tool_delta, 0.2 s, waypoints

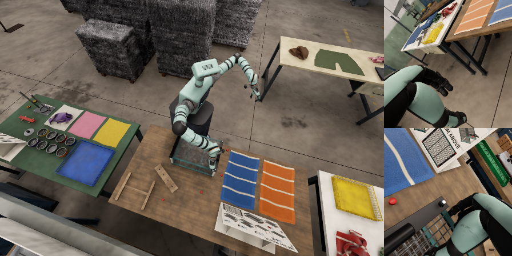R 178 1163 385, 2 98 22, -7 22 -97, 46, tips 13 -2 104, 13 76 106, 5 37 62. L 601 1074 1000, 0 100 0, -69 0 73, 40, tips 13 -13 105, 18 -66 105, 4 -65 105. Base. Camera 2125, 2 85 53, 100 -2 0

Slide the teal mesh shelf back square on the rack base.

R500499500500500500498t500500500i500497500m500500500 L500500500500500500501t500501500i500500500m500500500 B500500500
